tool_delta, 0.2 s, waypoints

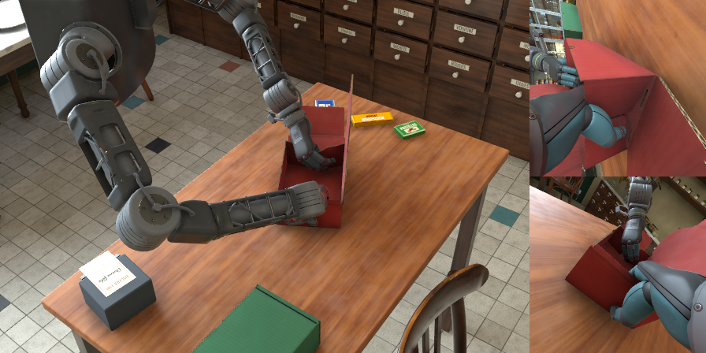R 74 1086 1111, 16 98 12, 13 -14 98, 16, tips 15 38 122, 21 68 125, 4 69 125, -13 69 121. L 118 1092 1331, 74 67 -1, 17 -17 97, 0, tips 19 -41 122, 21 -55 125, 4 -49 123, -11 -48 120. Base. Camera 1914, -3 65 76, 100 5 0

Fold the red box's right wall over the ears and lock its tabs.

R499498498500500500485t502516494i499485496m500492497r500497499 L504503508499497501500t501476488i498518492m500506497r500500500 B500500500
